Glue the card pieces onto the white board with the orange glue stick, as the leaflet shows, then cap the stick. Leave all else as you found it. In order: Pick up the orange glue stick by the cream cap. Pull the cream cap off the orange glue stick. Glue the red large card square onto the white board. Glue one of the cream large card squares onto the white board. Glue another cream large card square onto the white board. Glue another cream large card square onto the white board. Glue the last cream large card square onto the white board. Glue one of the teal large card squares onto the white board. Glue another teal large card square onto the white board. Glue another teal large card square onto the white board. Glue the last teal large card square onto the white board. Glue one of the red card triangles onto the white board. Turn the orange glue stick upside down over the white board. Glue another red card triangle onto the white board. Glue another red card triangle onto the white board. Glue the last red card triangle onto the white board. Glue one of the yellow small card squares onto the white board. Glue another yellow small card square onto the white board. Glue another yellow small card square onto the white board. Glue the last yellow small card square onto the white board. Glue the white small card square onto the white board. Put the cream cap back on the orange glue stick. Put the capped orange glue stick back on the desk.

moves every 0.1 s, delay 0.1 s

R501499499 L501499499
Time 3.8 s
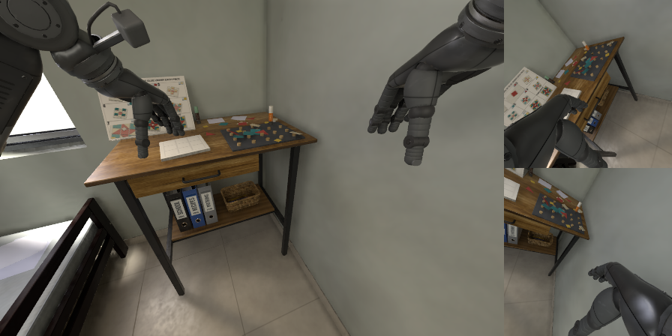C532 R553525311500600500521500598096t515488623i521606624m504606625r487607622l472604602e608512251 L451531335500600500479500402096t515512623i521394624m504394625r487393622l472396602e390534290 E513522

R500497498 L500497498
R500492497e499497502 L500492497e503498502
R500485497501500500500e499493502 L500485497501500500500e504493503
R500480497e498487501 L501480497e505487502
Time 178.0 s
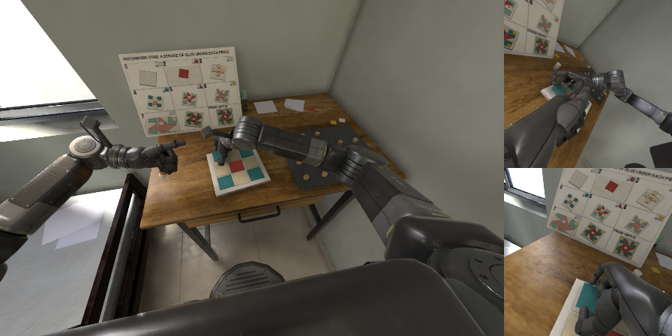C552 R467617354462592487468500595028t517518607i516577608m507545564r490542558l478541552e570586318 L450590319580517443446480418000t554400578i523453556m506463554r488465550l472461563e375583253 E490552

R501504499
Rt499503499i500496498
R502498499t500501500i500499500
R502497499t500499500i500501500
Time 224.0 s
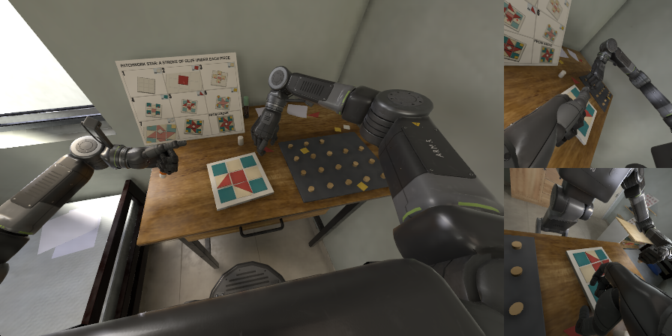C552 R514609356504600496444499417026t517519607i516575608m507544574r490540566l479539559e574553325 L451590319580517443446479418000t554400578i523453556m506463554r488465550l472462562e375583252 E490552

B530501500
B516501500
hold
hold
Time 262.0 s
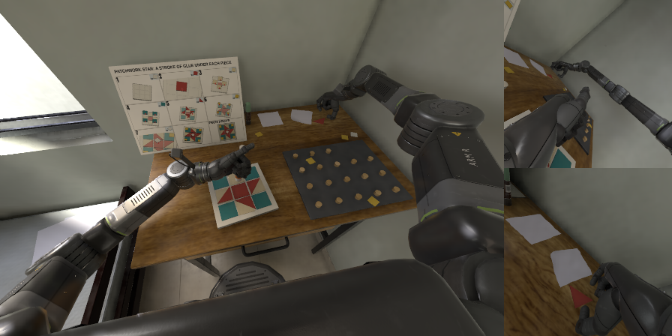C552 R581613415495600497461501592026t516519606i516575608m506544574r490541566l478539559e592554318 L502592318583495444445513417000t554400578i523453556m506463554r488465550l472462562e399605265 E490552

hold
hold
R499498499
R499498499
hold
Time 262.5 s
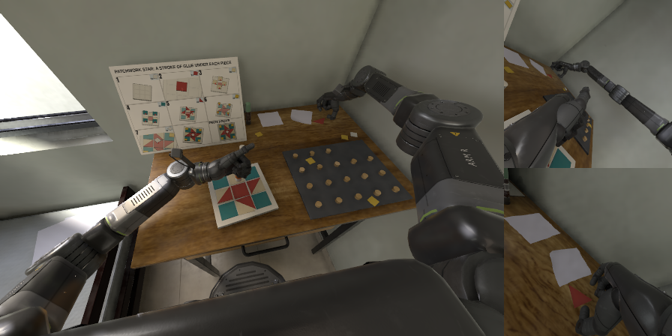C552 R581613415496600498461500592026t516519606i516575608m506544574r490541566l478539559e592554318 L502592318583495444445513417000t554400578i523453556m506463554r488465550l472462562e399605266 E490552

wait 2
R498498498 L499498498
L498498498
R498498498 L498499498
hold
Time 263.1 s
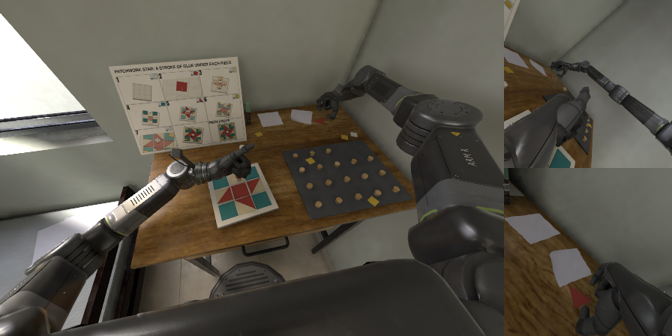C552 R581613415496600498461500592026t516519606i516575608m506544574r490541566l478539559e592554318 L502592318583495444445513417000t554400578i523453556m506463554r488465550l472462562e398605266 E490552

hold
R499498498
R499503498
R499515497500501501500
R499524497
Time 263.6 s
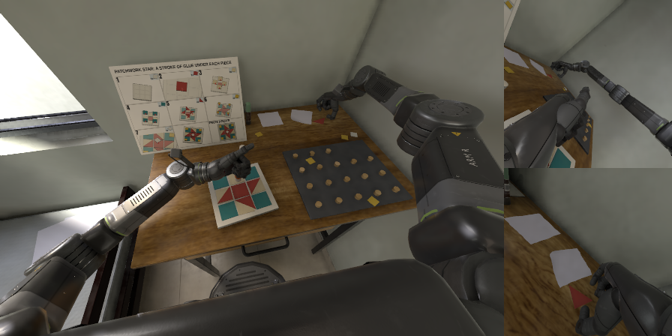C552 R581614415496600498461500592026t516519606i516575608m506544574r490541566l478539559e592556318 L502592318583495444445513417000t554400578i523453556m506463554r488465550l472462562e398605266 E490552

R499522497
R499514498
R499508498
R499504498
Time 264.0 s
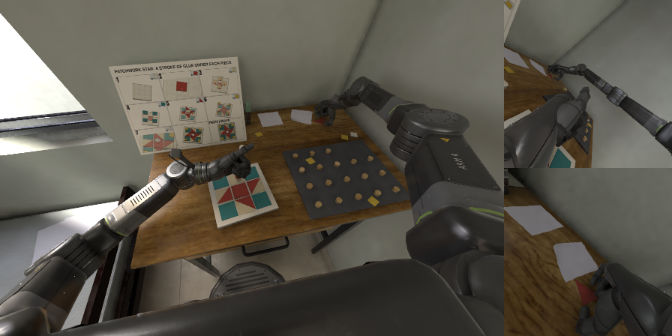C552 R580622415495600497462500592026t516519606i516575608m506544574r490541566l478539559e591560318 L502592318583495444445513417000t554400578i523453556m506463554r488465550l472462562e398605265 E490552

hold
hold
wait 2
R500499499 L499504499501500499500
R501499499t500502500i500498500 L499508499
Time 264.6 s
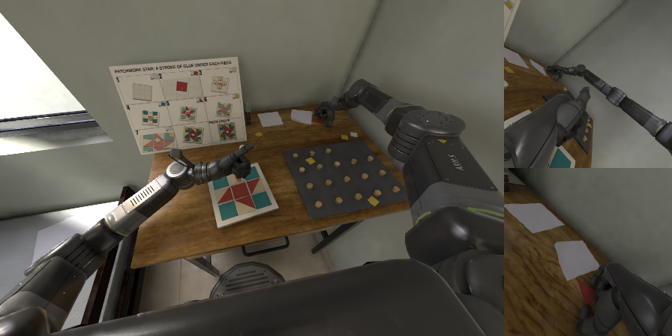C552 R580623415495600498462500592026t516519606i516575607m506544574r490541566l478539559e591560318 L502592318583495444445513417000t554400578i523453556m506463554r488465550l472462562e399606265 E490552

Rt500504500i500495500 L499509499
Rt501504500 L498505500
Ri501496500 L495502501
Ri501496500 L492501502
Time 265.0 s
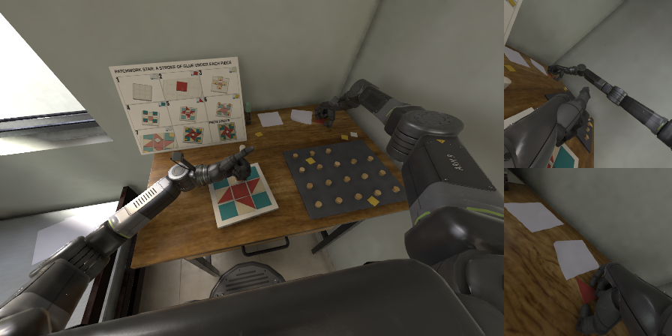C552 R581623415495600498462500592020t517522606i517571607m506544574r490541566l478539559e590560319 L502595318583495444445514418000t554400578i523453556m506463554r488465550l472462562e400607265 E490552

Rt500501500i500496500 L489501504
Rt500503500i500496501 L488501505
R498495499t500501500i500499500 L488501505
R499491499t500503499i500498499m500500497r500500498l501501498 L489501504
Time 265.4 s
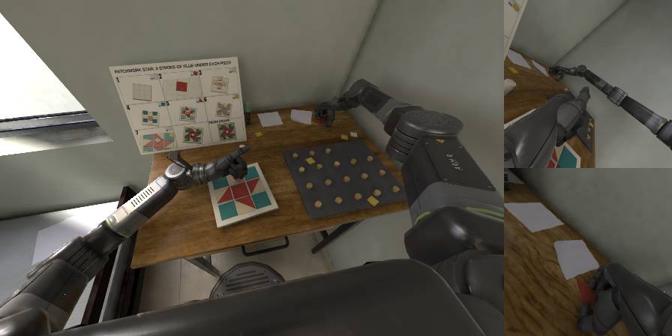C552 R581623415495600498462500592018t517523607i517568608m506544574r490541566l478539559e590560319 L498595320583495444445514418000t554400578i523453556m506463554r488465550l472462562e399606265 E490552

R500485499i501497498r500500497 L489501504e501502497
R500482499t500504498i501495498m500500497l501500497 L490501504e503504496
R499485499t500504499m500500497r500500497l500500498 L493501502
Rm500500497r500500497l500500498 Ll500499497
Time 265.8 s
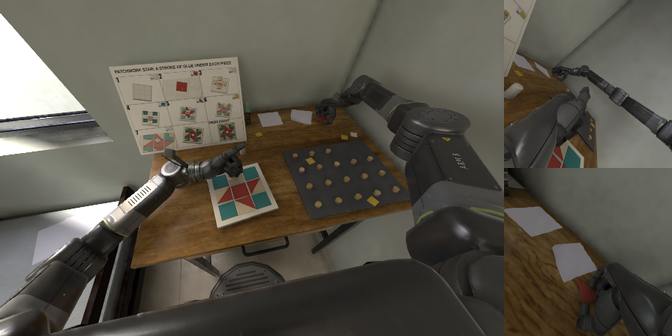C552 R581619415495600498462500592018t517524607i517569608m506544572r490541563l479540557e591558318 L495595321583495444445514418000t554400578i523453556m506463554r488465550l472462562e399607264 E490552

Rm500500497l500500498
Rm500500497r500500497l500501498
hold
Rm500500497r500501498l500501498
R498497498 L497500499
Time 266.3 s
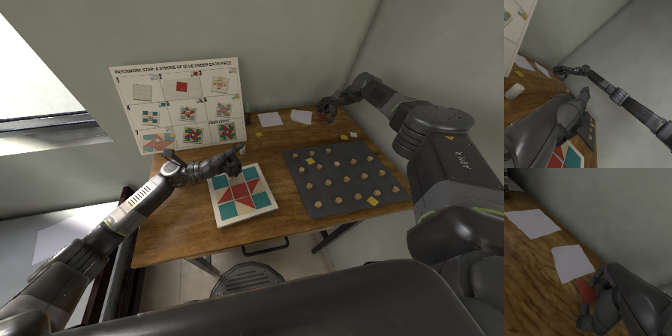C552 R581618415495600498462500592018t518524607i517569608m506544567r490541559l478540554e591557318 L495595321583494444445514418000t554400578i523453556m506463554r488465550l472462562e399608264 E490552

R491491491500503500500 L497495499
R483485483500506499500t499504498r500501499e529478484 L495490498
R473484473500509499500e533470481 L487484494499500503500
R466487467501512500500e526469481 L478483490497500507500
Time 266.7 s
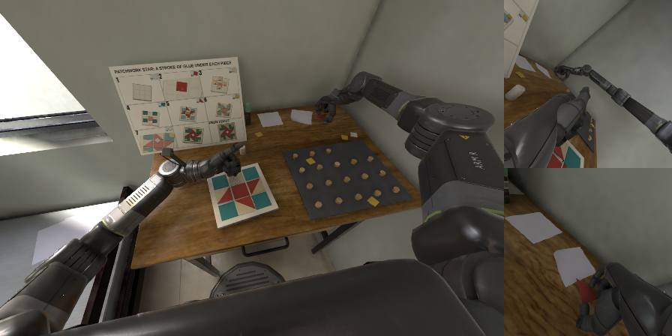C552 R576614411496600498467501594018t517524607i517569608m506544565r490542558l478541553e601550313 L494593321583495444445514418000t554400578i523453556m506463554r488465550l472462561e396606263 E490552

R460490462500512501500e519472484 L464486487496500510500
R457492461500511501500e511476489 L453491483495500511500
R456493461499511500500 L446494481495500511500
R457495461500511500500 L444495480496501511500
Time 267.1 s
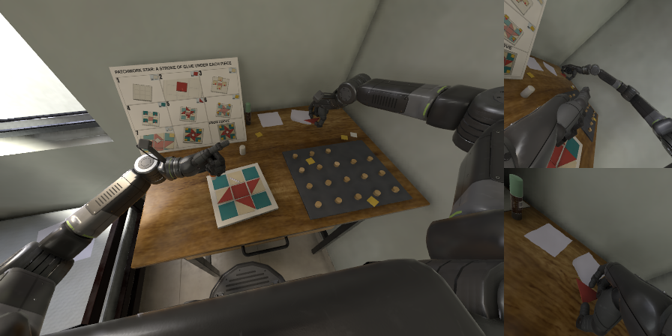C552 R561611397495600500482500598018t517524607i517569608m506544565r490542558l478541553e607540308 L479589316583503445445501417000t554400578i523453556m506463554r488465550l472462561e381594255 E490552

R458496460500510500500 L445497479496501510500
R458497460499509500500 L445497479496501510500
R458496461499509501500e489492507 L445498479496501509500e476467470
R458497461500509501500e485492510 L445498480496501509500
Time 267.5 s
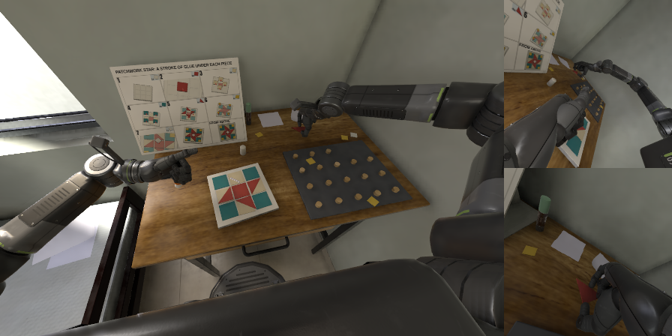C552 R545610382495600500495500600018t517524607i517569608m506544565r490542558l478541553e606537309 L457588308582511444445488417000t554400578i523453556m506463554r488465550l472462561e370581242 E490552

R458498461500509500500e481493513 L450497482497501508500
R458498461500509500500e477496516 L457496484
R459499462499509500500e472495518 L472497489499501502500
R459500462499509500500e468494519
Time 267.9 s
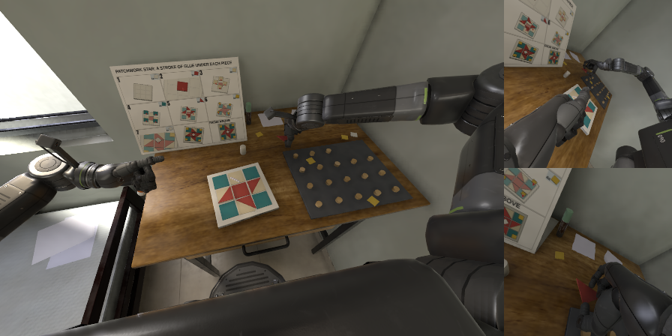C552 R528609366495600501508499600018t517524607i517569608m506544565r490542558l478541553e597535315 L438588301581517443446480418000t554400578i523453556m506463554r488465550l472462561e366571233 E490552

R459501461499509500500 L499499499
R460501461500509500500
R459501461500510500500
R459502461500510500500e445500517
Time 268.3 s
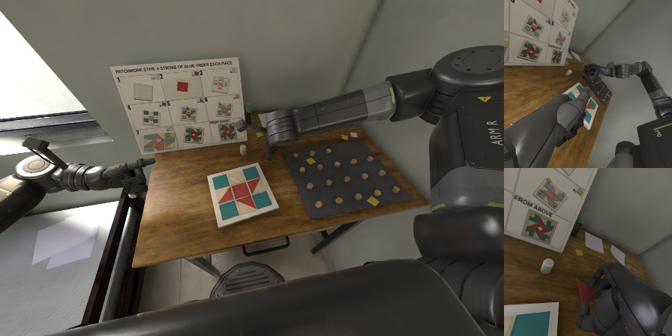C552 R513609353495600501519500598018t517524607i517569608m506544565r490542558l478541553e585534320 L436588301580516443446480418000t554400578i523453556m506463554r488465550l472462561e366571233 E490552

R459504461499511500500e443503515
R460504462500513501500e440506511 L501499499
R465507466500513501500
R472510472500510500500
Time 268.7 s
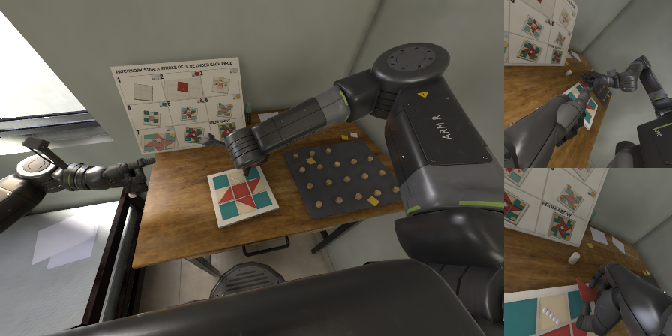C552 R497611338495600502534500594018t517524607i517569608m506544565r490542558l478541553e563535327 L436588301580516443446480418000t554400578i523453556m506463554r488465550l472462561e366571233 E490552

R483508483499506500500
R493504492
R500501497500501500500
hold
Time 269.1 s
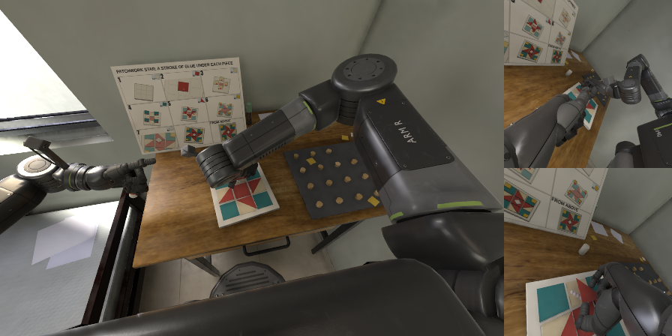C552 R489614330495600502544500590018t517524607i517569608m506544565r490542558l478541553e551539328 L437588301580516443446480418000t554400578i523453556m506463554r488465550l472462561e367571234 E490552

hold
hold
hold
hold
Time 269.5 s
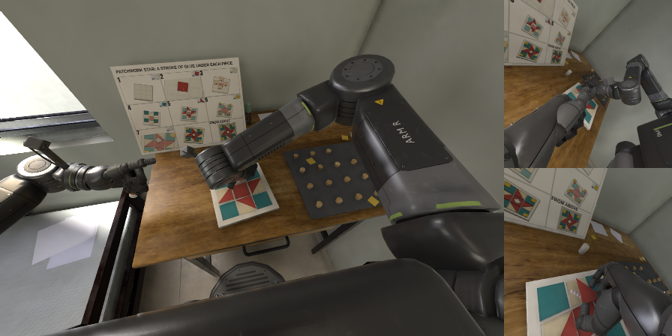C552 R488614330496600502544500590018t517524607i517569608m506544565r490542558l478541553e550540328 L437588301580516443446480418000t554400578i523453556m506463554r488465550l472462561e366571234 E490552

R503499500 L503499499
R503500501 L503499500
hold
hold
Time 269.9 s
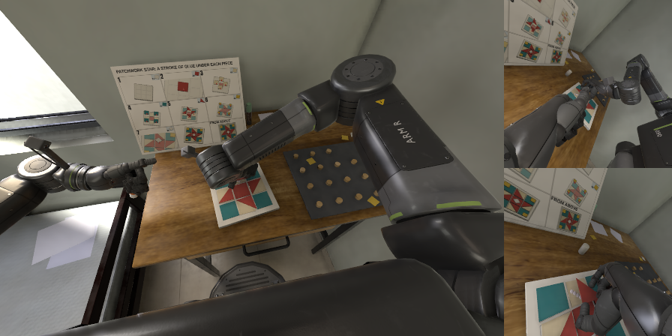C552 R489615330496600502544500590018t517524607i517569608m506544565r490542558l478541553e550540328 L437588301580516443446480418000t554400578i523453556m506463554r488465550l472462561e366572234 E490552

hold
R497502498501497501500
R493505498501495502500
R493507498 L502499499
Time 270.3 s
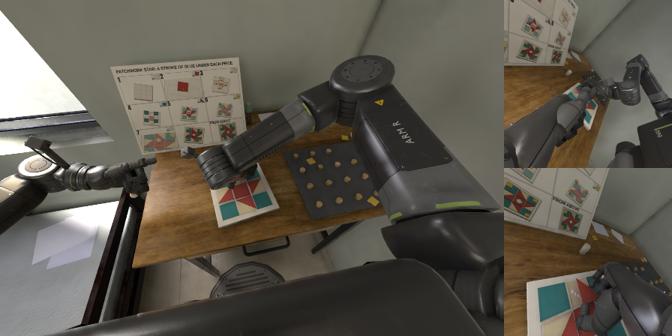C552 R487616330494600503541500591018t517524607i517569608m506544565r490542558l478541553e550540328 L437588301580516443446480418000t554400578i523453556m506463554r488465550l472462561e366572234 E490552

R495507499
R497507499
R499506499
R501504499
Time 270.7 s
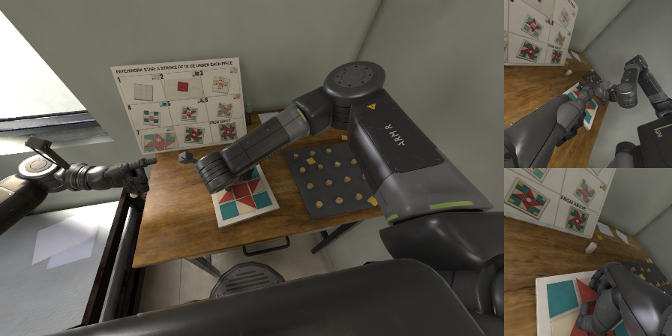C552 R485619330494600503540500592018t517524607i517569608m506544565r490542558l478541553e548543328 L437588301580516443446480418000t554400578i523453556m506463554r488465550l472462561e366572234 E490552

Rt499503499i501496499
Rt499501500i500498500
R501499499t500499500i500501500 L501499499
Rt500498500
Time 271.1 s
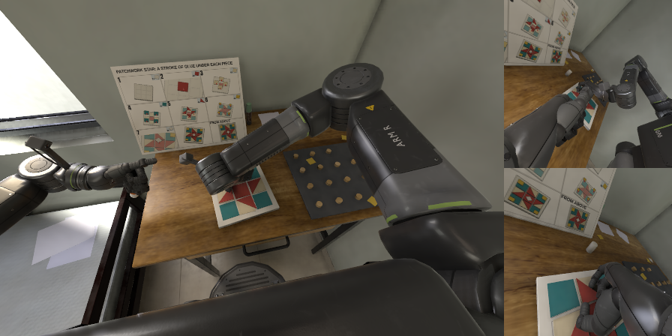C552 R485619330494600503540500592018t517524606i517569608m506544565r490542558l478541553e548543328 L437588301580516443446480418000t554400578i523453556m506463554r488465550l472462561e366572234 E490552

Rt500497500i500502499
Rt500496501i500503500
Rt499495501i499504500
Rt499495500
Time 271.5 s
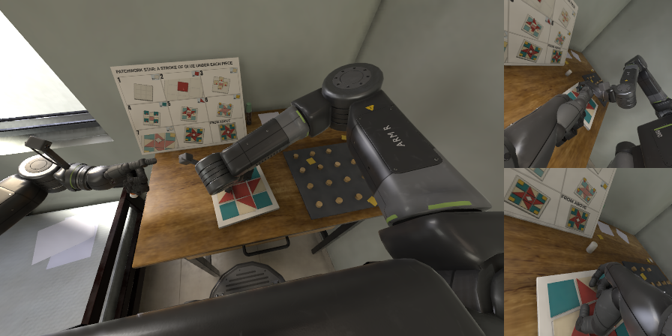C552 R485619330494600503540500592022t517521607i517572608m506544565r490542558l478541553e548543328 L437588301580516443446480418000t554400578i523453556m506463554r488465550l472462561e366572234 E490552

hold
Rt500497500i500501500
hold
R502499499t501498501
R502498500t500501500i500497500m500499509r500498508l501498507
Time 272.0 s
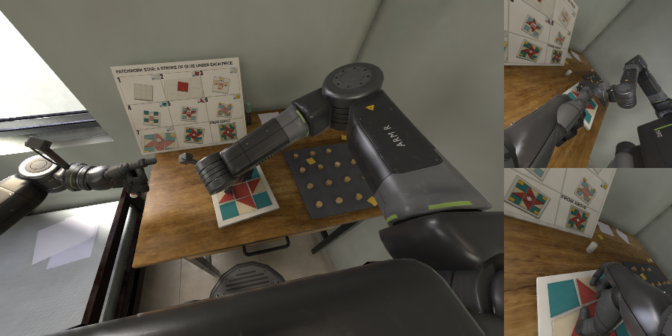C552 R485619330494600503540500592027t517517607i516574608m506544565r490542558l478541553e548543328 L437588301580516443446480418000t554400578i523453556m506463554r488465550l472462561e366572234 E490552

R501498502t501508500i501491500
R501498504t500513500i501488500
Rt501511500i502488500l500500502
R501499501i501495500
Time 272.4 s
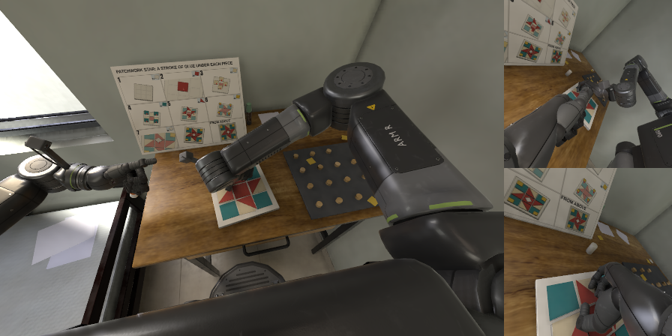C552 R486619331494600503540500592010t517528607i518563608m507543574r490540566l479539559e549543328 L437588301580516443446480418000t554400578i523453556m506463554r488465550l472462561e366572234 E490552

R501502500t501505500i501495500e498499500
R501505499t500505500i500497500e497500500
R501504499t500505500i500499500
R502503499t500498499i500496499m500501499r500500499l500500499
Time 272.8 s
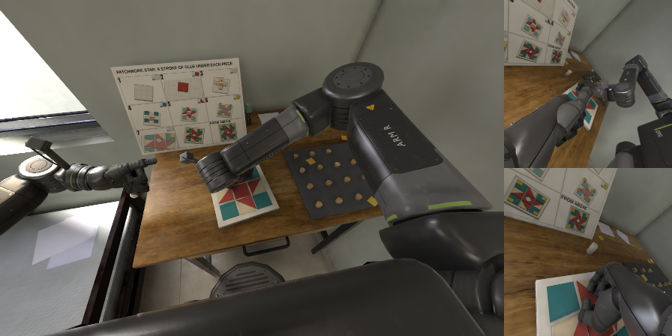C552 R485620331494600503540500592003t518533607i519558608m507543574r490540566l479539560e548543328 L437588301580516443446480418000t554400578i523453556m506463554r488465550l472462561e366572234 E490552

Rt500499498i501495498m500500497r500500497l500500497
Rt500499499l501500497
Rm500500497r500500497
Rt500501500m500500497r500500497l501501497
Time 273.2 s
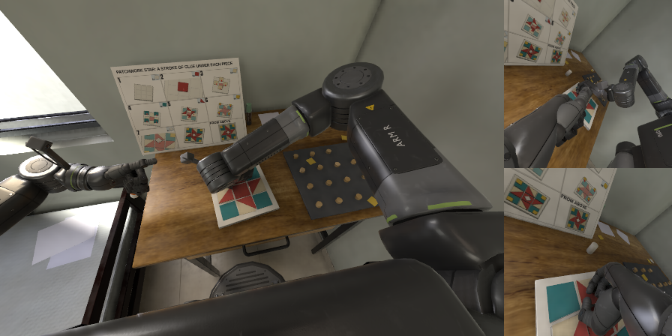C552 R486620331494600503540500592000t518533605i519554606m507543571r490540563l479539557e548543328 L437588301580516443446480418000t554400578i523453556m506463554r488465550l472462561e366572234 E490552

Rt500501500m500500497 Le498493501
Rm500500497r500500497 Le496485502
Rm500500497l500501498 Le496484502
Rt500501501m500500497r500501498 Le497486502
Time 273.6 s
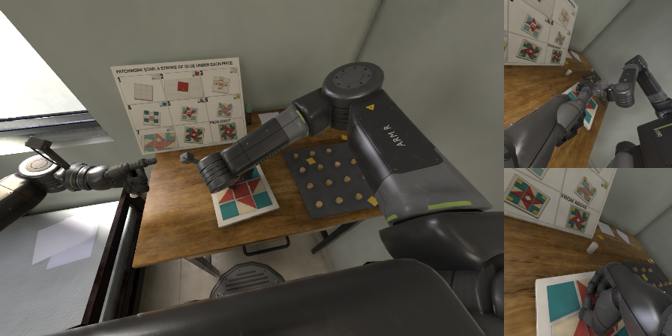C552 R486620331494600503540500592000t518534604i520554605m507543567r490540560l479540554e548543328 L437588301580516443446480418000t554400578i523453556m506463554r488465550l472462561e365567235 E490552

Rm500501498 Le498488502
Rl500501499 Le498487502
Rm500501499r499501499 Le498487502
Rt500501500 Le498487502
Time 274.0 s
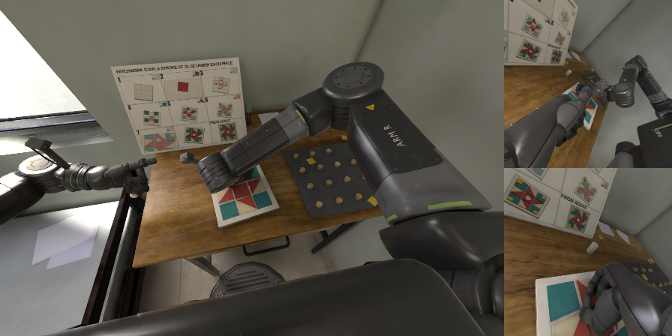C552 R486620331494600503540500592000t518535605i520554605m507544565r490541558l479541553e548543328 L437588301580516443446480418000t554400578i523453556m506463554r488465550l472462561e365562236 E490552

Rr499501499
hold
hold
R501492499
R502484501500499500500t500499501i500501501m500500501
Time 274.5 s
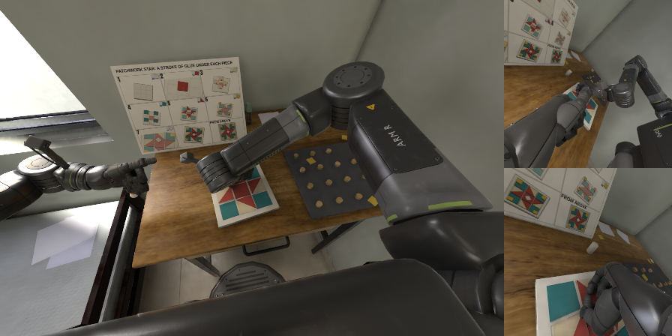C552 R486620331494600503540500592000t518536604i520553605m507545564r490542558l479541552e548542328 L437588301580516443446480418000t554400578i523453556m506463554r488465550l472462561e364560236 E490552

R504478507500495500500t500500502i499504502m500500507r500499506l500498505
R507479514500491500500t499498502i498507502 L505499500
R510482524500487500500t499493501i498511501m500500506e527483498 L521500506501500500500
R513486531500484500500t499488501i498514500m500499504e534486497 L539500512501501499500
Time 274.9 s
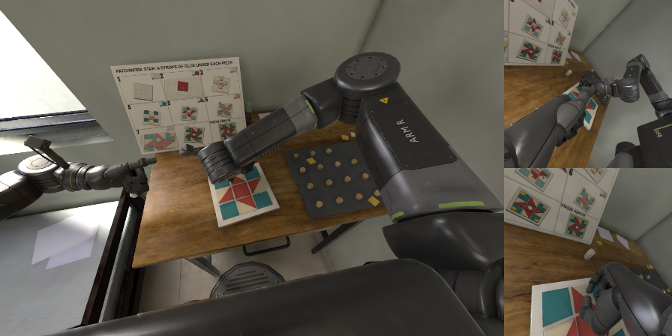C552 R487613334494600502534500594000t518536606i519557607m507544570r490541562l478540556e553538328 L437588301580516443446480418000t554400578i523453556m506463554r488465550l472462561e364560236 E490552

R517490539500482500500r500500502l500500502e538490495 L551500516502502496500e510521531
R519492545500481500500t499493501e539495494 L554501517502502494500e514532532
R519494548500482500500t500497499r500500502e536498493 L553501517502502493500e519539531
R519495549500482500500l501500501e532501493 L552500516502502494500e524542530
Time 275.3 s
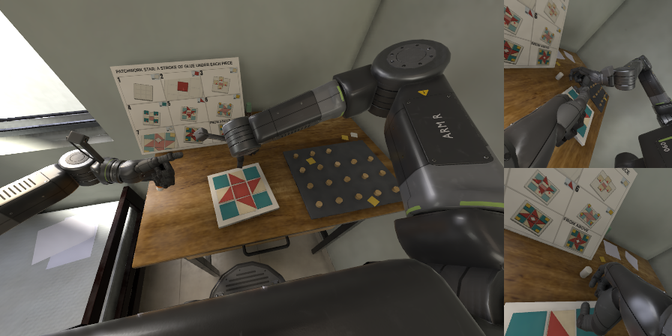C552 R493609351494600500507500600018t517524607i517571607m507543574r490541565l478539559e571534325 L457588308579513441442485420000t554400578i523453556m506463554r488465550l472462561e370572251 E490552

R520497550501482500500e527503494 L552499516503501494500e529542531
R520498550501482500500 L552499516503501493500
R520501550500482500500 L553500517502501493500
R519502548500481500500 L553500517502502493500
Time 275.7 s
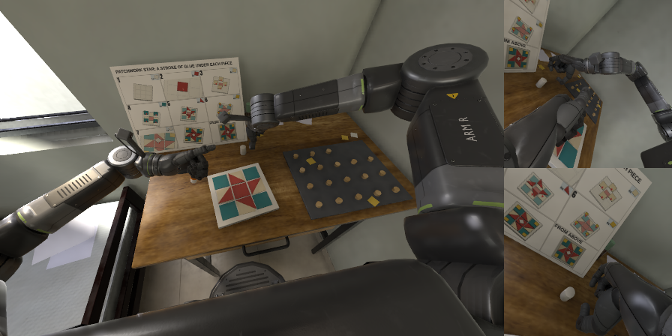C552 R500608372495600499482500598019t517523606i517571607m507543574r490541566l479539559e580536323 L478588315579508439439493421000t554400578i523453556m506463554r488465550l472462561e382587264 E490552

R517505543500481500500 L553501517503502493500
R515506537500482501500 L553502516503502493500e545527528
R511509529500484501500 L552503516503502492500
R508510521501487501500 L550504515503502491500
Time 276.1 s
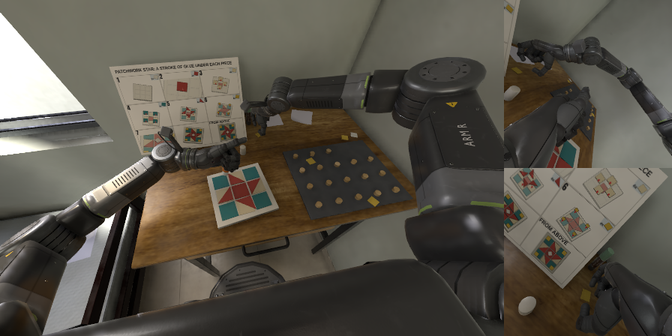C552 R506610387496600497460501592019t517523606i517571607m507543574r490541566l479539559e581539323 L496589321577503436436501423000t554400578i523453556m506463554r488465550l472462561e394595273 E490552

R504508511501492501500 L542507513503502492500
Re498503501 L532510509503502493500
L517508505502501495500
L506503501
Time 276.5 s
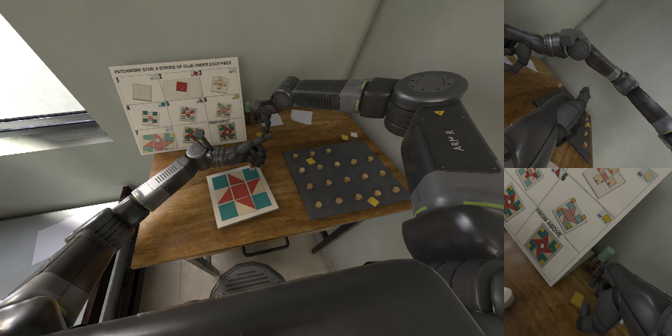C552 R508613393495600497449500586019t517523606i517571607m507543574r490541566l479539559e580543323 L514592327574496433434512426000t554400578i523453556m506463554r488465550l472462561e415604280 E490552

hold
hold
hold
hold
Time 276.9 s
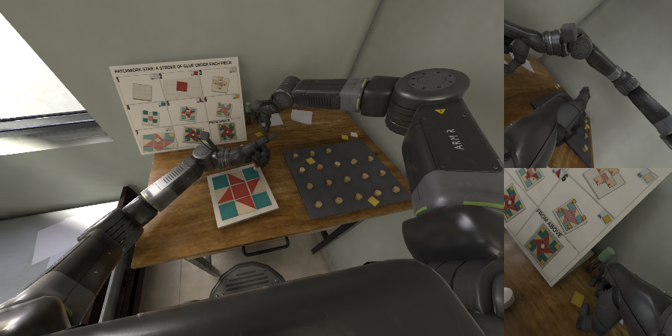C552 R508613393495600497449500586019t517523606i517571607m507543574r490541566l479539559e580543323 L515593328574495433434514426000t554400578i523453556m506463554r488465550l472462561e416604281 E490552

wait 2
R498498498 L498498498
R497498498500500499500
hold
R499499498
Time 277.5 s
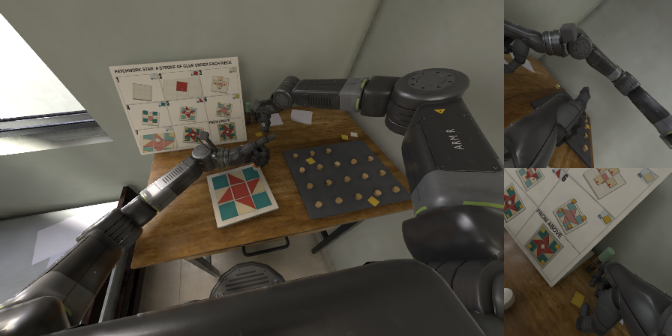C552 R507613393495600497449500586019t517523606i517571607m507543574r490541566l479539559e579543323 L515592327574495433434513426000t554400578i523453556m506463554r488465550l472462561e415604281 E490552

L499499499
hold
R500501499
R500511499
R500522499
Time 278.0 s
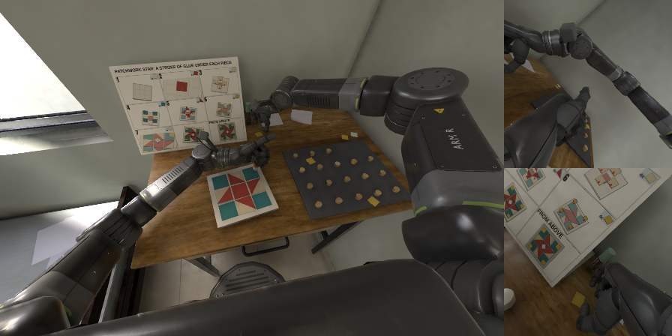C552 R508613393495600497449500586019t517523606i517571607m507543574r490541566l479539559e579543323 L515592328574495433434513426000t554400578i523453556m506463554r488465550l472462561e415604281 E490552

R499523499
R499518499
R499510498
R499506498
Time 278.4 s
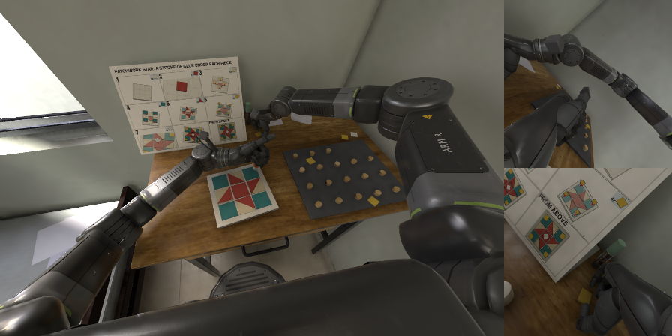C552 R508621393496600497449501586019t517523606i517571607m507543574r490541566l479539559e578548324 L515592328574495433434513426000t554400578i523453556m506463554r488465550l472462561e415604281 E490552

hold
Rt500502500i500498500
Rt500504501i500496501 L498503499
L498507499500500499500
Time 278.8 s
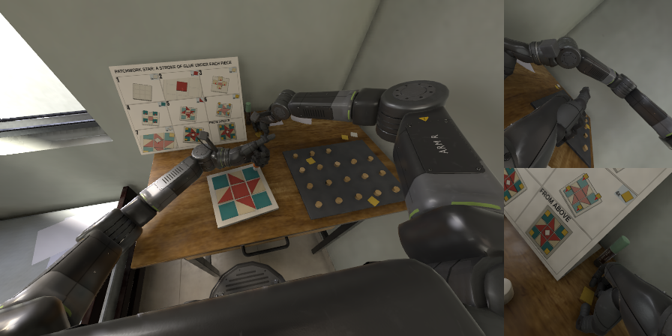C552 R507623393495600497449500586019t517523606i517571607m507543574r490541566l479539559e578549324 L515592328574495433434513426000t554400578i523453556m506463554r488465550l472462561e415604281 E490552

Rt500504500i500496500 L498508498
Ri500495500 L499505498
L497502500
Rt500502500i500496500 L494501502
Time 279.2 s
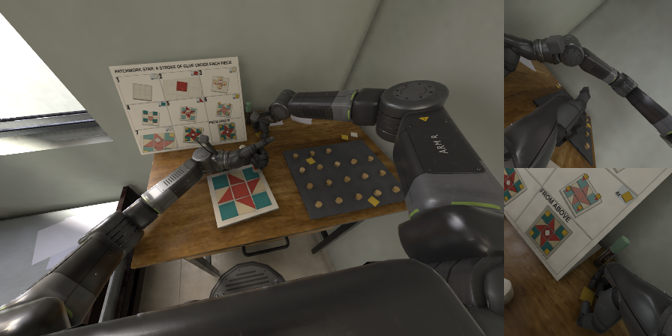C552 R507623393495600497449500586012t517528606i517565607m507543574r490541566l479539559e578549324 L514595327574494433434514426000t554400578i523453556m506463554r488465550l472462561e416605280 E490552

R500496499t500500499i500499499 L491500503e501501499
R499492499t500502498i500497498m500500497r500500497l500500497 L490500504e502502498
R499485499 L491500503
R499482499t501504499i501496499m500500497r500500497 L492500503
